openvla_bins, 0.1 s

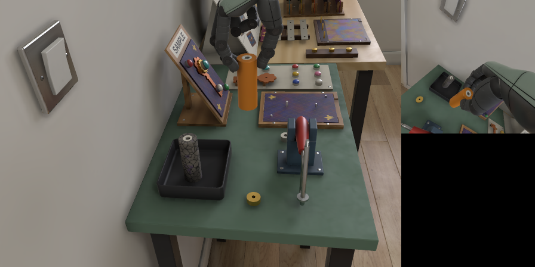R 82 -130 664, 9 80 59, -98 -3 19, 28, tips 20 33 148, 31 80 150, 8 80 150, -13 51 67. Base. Camera 530, -10 -81 -58

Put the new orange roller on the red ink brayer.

136 132 111 128 128 128 28 128 128 128 128 128 128 128 128 128 128 128 128 128 128 128
